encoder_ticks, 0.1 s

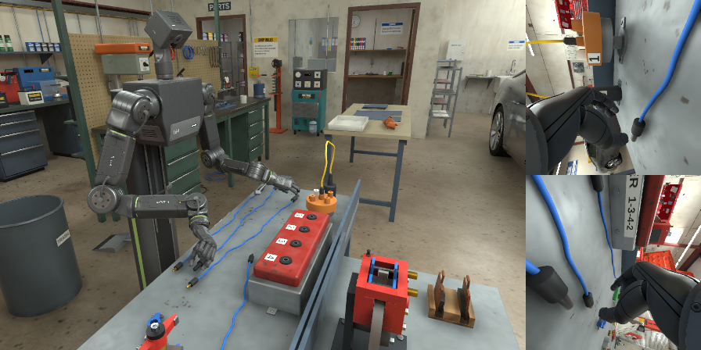R joints -13 27 -20 111 -41 -80 26, 382 -361 53, -8 -76 -64, 99 -15 5, 21, tips 13 16 105, 13 63 105, 6 36 62, -8 34 55, -18 33 50. L joints -4 11 -21 102 -46 -63 13, 475 255 56, 18 71 -68, -98 14 -12, 36, tips 13 -15 105, 20 -64 106, 5 -64 105, -8 -34 56, -18 -33 50. Torso joints 826. Base. Camera 894 -1053 647, -37 86 -35, 92 39 -2
1901,2359,1817,3310,1582,1137,2343,21,13,16,105,13,63,105,6,36,62,-8,34,55,-18,33,50,1998,2176,1812,3213,1520,1337,2198,36,13,-15,105,20,-64,106,5,-64,105,-8,-34,56,-18,-33,50,826,0,0,2048

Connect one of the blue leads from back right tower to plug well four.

1900,2359,1817,3303,1580,1142,2349,21,12,15,105,12,63,105,6,37,62,-8,34,55,-17,33,50,1999,2178,1814,3204,1521,1344,2204,36,13,-15,105,20,-63,105,5,-65,105,-8,-34,56,-17,-33,49,825,0,0,2048
